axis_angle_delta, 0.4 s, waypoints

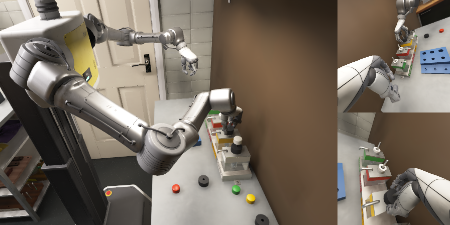R 683 -41 1003, 0 -2 -100, 69 72 -2, 45, tips 14 20 134, 26 81 136, 7 81 135, -11 43 71. L 551 344 1099, 1 0 -100, -71 71 -1, 6, tips 17 -34 123, 18 -67 124, 7 -46 80, -11 -43 71. Base. Camera 431 -769 1615, -1 82 -57, 100 -3 -7

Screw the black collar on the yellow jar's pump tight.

right position: 0.3 0.0 0.2; rotation: 0.09 -0.01 1.00 12.3; gripper: 3.8; thumb: 0.0 0.1 0.0; index: 0.0 -0.6 0.0; middle: 0.0 -0.4 0.0; ring: 0.0 0.0 0.0
left position: 0.0 0.1 0.0; rotation: 0.84 0.54 0.01 0.1; gripper: 0.6; thumb: 0.0 0.0 0.0; index: 0.0 0.0 0.0; middle: 0.0 0.0 0.0; ring: 0.0 -0.1 0.0
base: 0.0 0.0 0.0
